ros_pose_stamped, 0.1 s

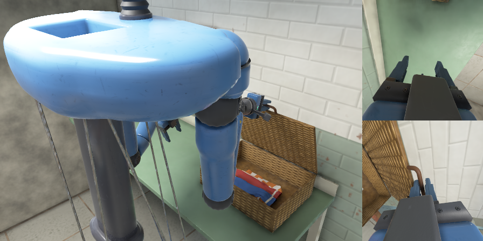R 601 -58 1271, 96 -3 -26, 26 0 97, 17. L 424 337 1041, 34 0 -94, -94 0 -34, 71. Base. Camera -385 -594 1772, 60 65 -47, 72 -69 -3
right_pose: {position: {x: 0.6014, y: -0.0581, z: 1.2713}, orientation: {x: 0.567, y: 0.556, z: 0.422, w: 0.438}}
right_gripper: {position: 0.0166}
left_pose: {position: {x: 0.4239, y: 0.3375, z: 1.0415}, orientation: {x: -0.698, y: 0.695, z: -0.122, w: 0.124}}
left_gripper: {position: 0.0712}
base: {forward: 0.0000, left: 0.0000, turn_left: 0.000}

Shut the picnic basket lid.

right_pose: {position: {x: 0.5835, y: -0.0571, z: 1.2589}, orientation: {x: 0.570, y: 0.556, z: 0.421, w: 0.435}}
left_pose: {position: {x: 0.4237, y: 0.3375, z: 1.0417}, orientation: {x: -0.698, y: 0.695, z: -0.123, w: 0.124}}
